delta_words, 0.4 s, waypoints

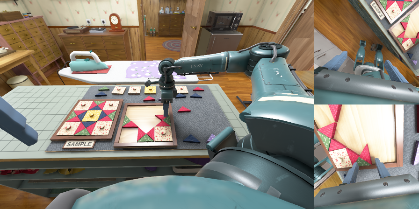R 40 408 394, 0 98 -21, 0 21 98, 49. L -224 137 52, 0 100 0, 82 0 58, 110. Base. Head -35 43. Camera 469, 0 68 73, 100 0 0

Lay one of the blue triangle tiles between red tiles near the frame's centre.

R right 124 up 6 away 109 tipaway 7 cw 4 tipright 1 L right 0 B500500500 E501500
